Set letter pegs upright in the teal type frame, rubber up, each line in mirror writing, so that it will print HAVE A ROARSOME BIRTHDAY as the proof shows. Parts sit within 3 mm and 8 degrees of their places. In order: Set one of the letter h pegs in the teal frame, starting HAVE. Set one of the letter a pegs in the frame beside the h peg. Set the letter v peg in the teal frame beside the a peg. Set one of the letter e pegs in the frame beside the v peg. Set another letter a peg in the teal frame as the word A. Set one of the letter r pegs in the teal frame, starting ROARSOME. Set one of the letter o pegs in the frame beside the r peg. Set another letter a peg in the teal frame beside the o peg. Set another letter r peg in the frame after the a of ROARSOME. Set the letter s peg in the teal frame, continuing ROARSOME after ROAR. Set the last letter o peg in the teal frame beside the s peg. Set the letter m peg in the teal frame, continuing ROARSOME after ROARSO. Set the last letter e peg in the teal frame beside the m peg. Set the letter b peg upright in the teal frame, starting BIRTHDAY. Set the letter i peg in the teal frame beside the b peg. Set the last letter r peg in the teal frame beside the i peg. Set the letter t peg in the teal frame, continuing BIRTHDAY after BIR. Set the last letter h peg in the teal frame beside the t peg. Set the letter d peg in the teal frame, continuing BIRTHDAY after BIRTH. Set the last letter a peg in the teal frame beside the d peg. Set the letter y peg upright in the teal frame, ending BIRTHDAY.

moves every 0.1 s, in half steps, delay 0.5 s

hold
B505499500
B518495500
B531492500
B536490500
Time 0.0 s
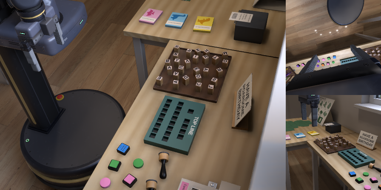C546 R419643433499600500537500593110e393544502

B530492500
B515496500
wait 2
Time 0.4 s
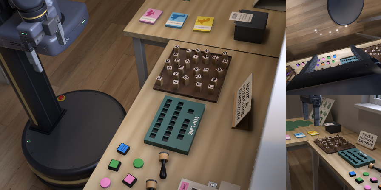C546 R422643430500600500538500593110e396544501

hold
hold
hold
hold
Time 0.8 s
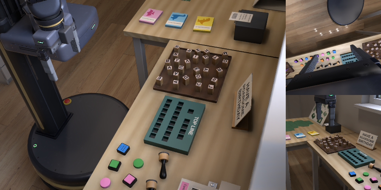C546 R432643423499600501537500593110e406544493

R505502504500500500460
R512506512500502500460
R532514528500506500460
R553522543500510500460
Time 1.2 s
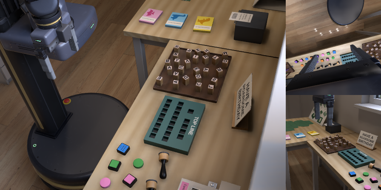C546 R431643424499600500538500593110e405544493

R573536562500514500460
R585546571500516500460
R593552576502518499460
R594554577501518497466
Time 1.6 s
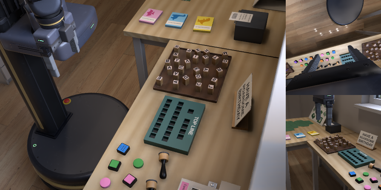C546 R433644425499600500539500592090e406544494

R592556578501518497500
R592554578502518499500
R593554576502518499500
R595556576499518498500
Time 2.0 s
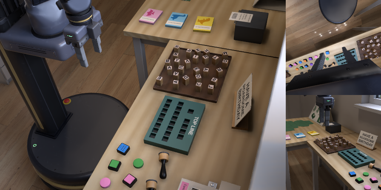C546 R450652438499600500548501588054e411544495

R594556577499518498500
R595556579502518499500
R594554577502518499500
R595556576501518497500
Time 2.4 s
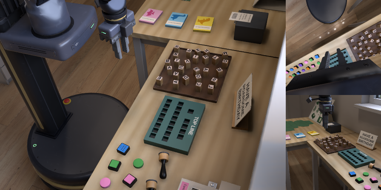C546 R470664455499600500560500580025e422547495

R593554576501518497500
R594554577502518499500
R593554576501518497500
R593556576501518497500
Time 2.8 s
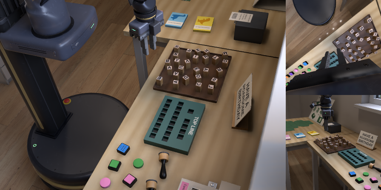C546 R490677472499600500570501572025e438553496

R588554571502516499500
R579550565502514499500
R562546552501512497500
R539536531499508498500
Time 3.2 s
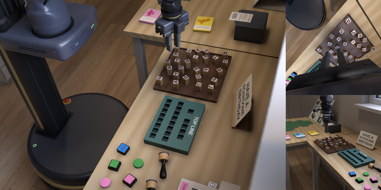C546 R510688488499600500579501562025e455564502

R520524514
R506512503502502499500
hold
hold
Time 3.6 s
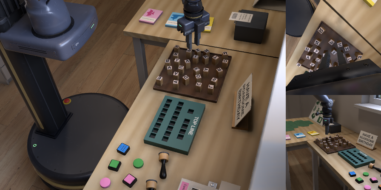C546 R529700503499600500585501552025e470579509

hold
hold
R497498499
R495496499
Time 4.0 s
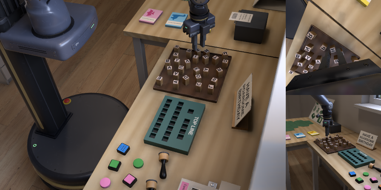C546 R533705506499600500587500549025e474585512

hold
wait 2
R497506499
R496514498
R496520498
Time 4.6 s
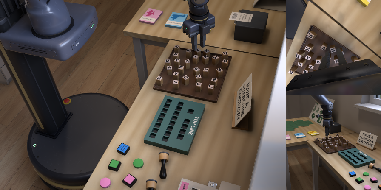C546 R532705506500600500587500549025e474585512

R497522499499500498500
R497520499
R497514499500500500475
R497506499
hold
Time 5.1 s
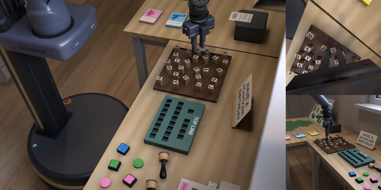C546 R532707506500600500587500549025e475586511

hold
hold
R499488498
R499474498
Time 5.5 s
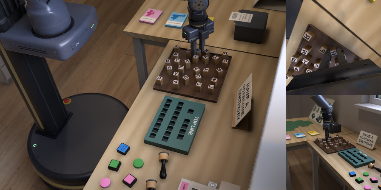C546 R532711506500600500587500549025e476589511

R498450497
R495434491500502500500
R489442469500508500500
R483466443500514500500
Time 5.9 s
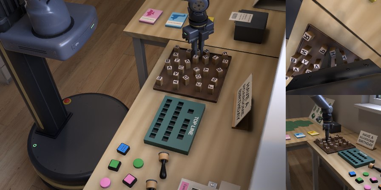C546 R532711506500600500587500549017e476589511

R476484412500522500500
R471494390500528500500
R468498377500532500500
R468498373500534500500
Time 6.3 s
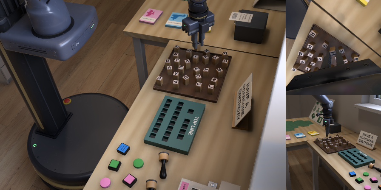C546 R532700504500600500588500548017e473583511

R468498373500532500500
R466498374498532501500
R466498374497532499500
R467498371499534498500
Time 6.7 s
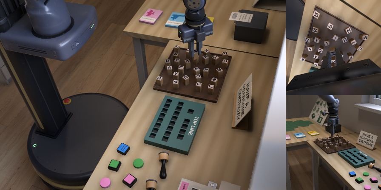C546 R527698484500600500595500531017e469579502

R467498371500534500500
R466500374500534500500
R468500373498532501500
R468500377497532499500
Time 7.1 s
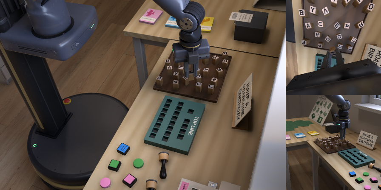C546 R520697457500600500600500507017e465581487

R472506396499528498500
R476512412500522500500
R486516448498514501500
R492516475
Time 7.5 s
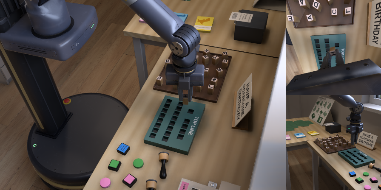C546 R513698429500600500598500482017e460586472

R498508492499502498500
hold
R499498503500500500500
R499498503
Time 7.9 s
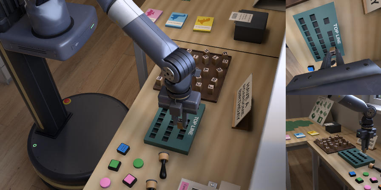C546 R507700408500600500593500464017e456596460

hold
hold
hold
hold
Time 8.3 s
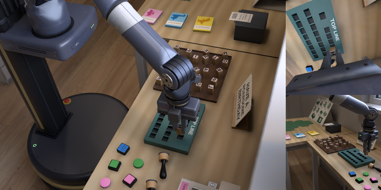C546 R507701406500600500592500462017e456599458

hold
R499500503
hold
R499498503
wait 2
R498506501
R497514502
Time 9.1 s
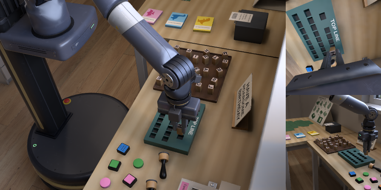C546 R507702406500600500592500462017e456599458

R497518502
R497518502
R498512501
R498506501
hold
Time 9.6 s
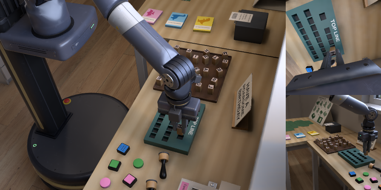C546 R507703406500600500592500462017e456599458

hold
hold
hold
hold
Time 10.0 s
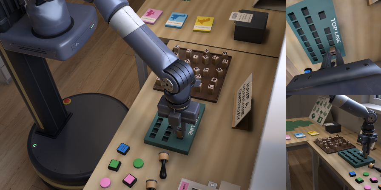C546 R507706406500600500592500462017e457602458

R500500500
R499502498
R499504498
R498506501
R498508501
R498510501
R498510501
R498510501
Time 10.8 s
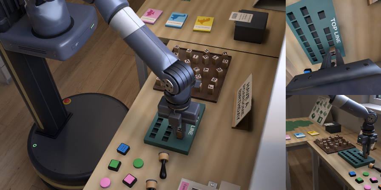C546 R507707406500600500592500462017e457602457

R500508500
hold
hold
R498500501500500500511
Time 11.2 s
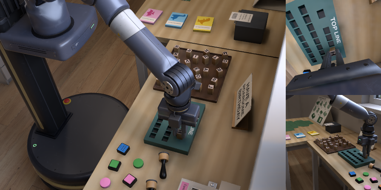C546 R507709406500600500592500462017e457604457

hold
hold
hold
R498496501
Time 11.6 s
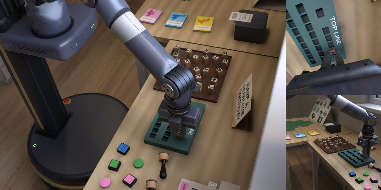C546 R507710406500600500592500462017e457605457

R498486501
R499474503
R499460505
R499452514
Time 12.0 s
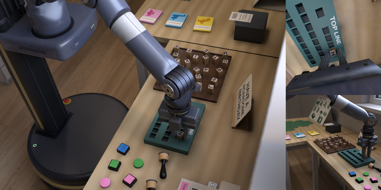C546 R507711406500600500592500462028e457605457

R498464540500496500500
R498484568500494500500
R501496597500492500500
R501498617500492500500
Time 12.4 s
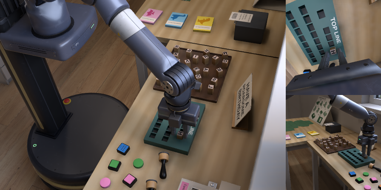C546 R507707406500600500592500462028e457603457

R500498627500492500500
R499498630500490500500
R499500626502490499500
R499502621502490499500
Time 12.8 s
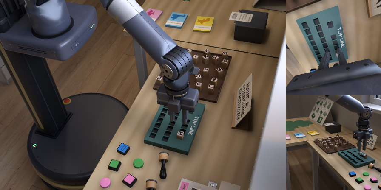C546 R507701417500600500594500465028e457593462

R499506598
R500512572501496502500
R498518540501496502500
R498516517
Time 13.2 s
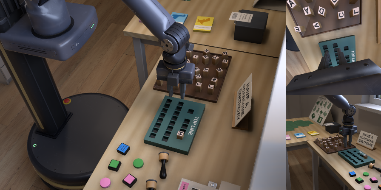C546 R507701444500600499596500472028e459582475

R499510505
R498504501
hold
hold
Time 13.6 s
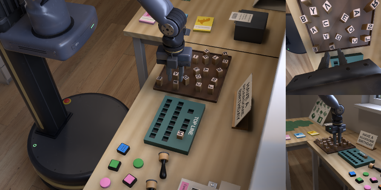C546 R508703463500600499597500476028e462577486

hold
hold
hold
R497498499
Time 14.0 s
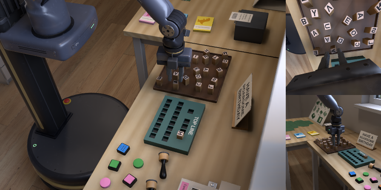C546 R508706464500600500597500476028e463578487

hold
hold
R499498498
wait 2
R498506501
R498512501
R498520501
R500522500
R500520500
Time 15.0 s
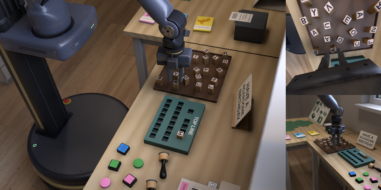C546 R508705464500600500597500476028e463578486

R500512500499500498472
R498506501
hold
hold
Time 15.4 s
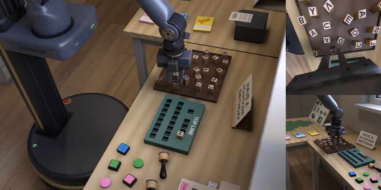C546 R507709464500600500597500476028e464580486

R498498501
R498488501
R497474499
R497452499500498500500
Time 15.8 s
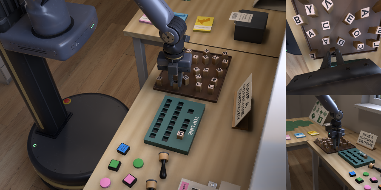C546 R508711464500600499597500476017e465582485

R497436495500492500500
R498444485500474500500
R499464470500452500500
R501482453500426500500
R501494442500406500500
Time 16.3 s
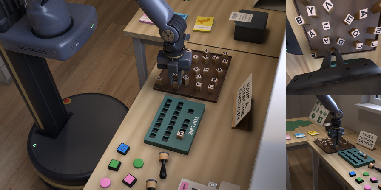C546 R508709464500600499597500476017e464580486

R501500434498396501500
R500500433498390501500
R500498433497390499500
R500498433499388498500
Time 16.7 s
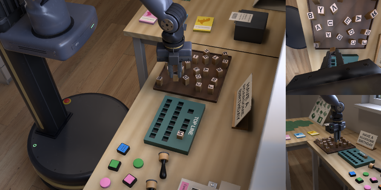C546 R508698461500600500600500496017e459574486

R500498433498388501500
R501500434498390501500
R501498434497390499500
R501498434499390498500
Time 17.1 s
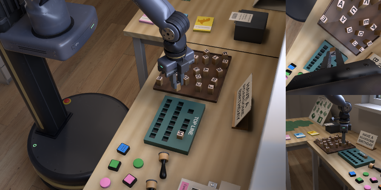C546 R508698448500600500576500565017e459578479

R501498434499392498500
R501500434497394499500
R501506446497408499500
R500512456498424501500
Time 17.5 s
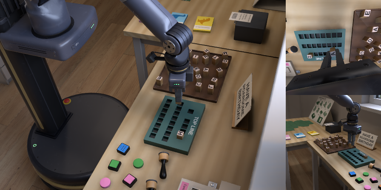C546 R509698433500600500503500600017e458583472

R498514473498450501500
R499512487499476498500
R498506497499490498500
R499502498
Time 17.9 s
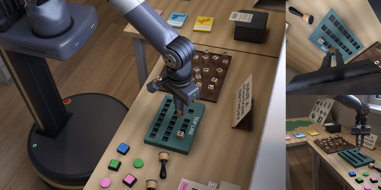C546 R509698418500600500430500572017e457590465

hold
hold
hold
R498508504
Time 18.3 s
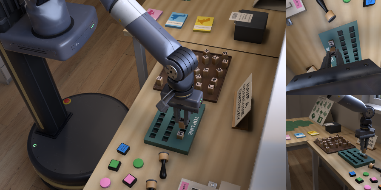C546 R509701412500600500408500540017e457596461

R498516504
R498524504
R498524501
R498520501
R498514501
